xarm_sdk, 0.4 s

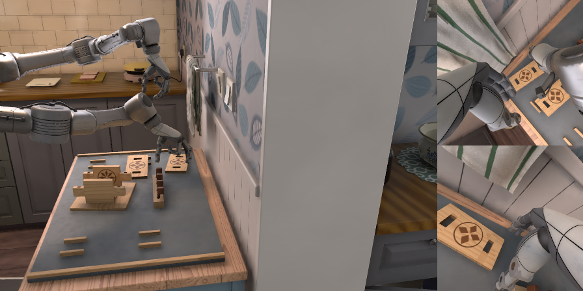R 777 129 894, -1 0 -100, 100 -4 -1, 95, tips 10 -4 134, 25 107 136, 7 106 135, -11 43 71. L 692 261 1113, -46 2 -89, -89 6 46, 33, tips 15 -26 135, 26 -76 135, 7 -76 136, -11 -44 72. Base. Camera 893 -1191 1467, 4 93 -37, 100 -4 0
right.set_servo_cartesian([776.8, 129.5, 894.3, -179.3, 0.3, 87.5])
right.set_gripper_position(777)
right.move_thumb(9.6, -4.5, 134.0)
right.move_index(25.5, 106.5, 135.5)
right.move_middle(7.3, 106.4, 135.4)
right.move_ring(-10.8, 43.0, 71.3)
left.set_servo_cartesian([691.9, 261.3, 1113.5, 152.6, -0.5, -93.3])
left.set_gripper_position(273)
left.move_thumb(14.5, -26.2, 134.5)
left.move_index(25.6, -75.7, 135.2)
left.move_middle(6.8, -75.7, 135.5)
left.move_ring(-10.8, -43.8, 71.5)
base.move(0.0, 0.0, 0.0)

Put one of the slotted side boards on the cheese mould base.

right.set_servo_cartesian([786.6, 158.5, 882.8, -180.1, 0.0, 87.5])
right.set_gripper_position(776)
right.move_thumb(9.2, -4.4, 133.9)
right.move_middle(7.2, 106.6, 135.4)
left.set_servo_cartesian([695.9, 267.7, 1116.8, 152.1, -0.2, -91.0])
left.set_gripper_position(271)
left.move_thumb(14.2, -26.9, 134.5)
left.move_index(25.6, -75.0, 135.2)
left.move_ring(-10.8, -43.9, 71.6)
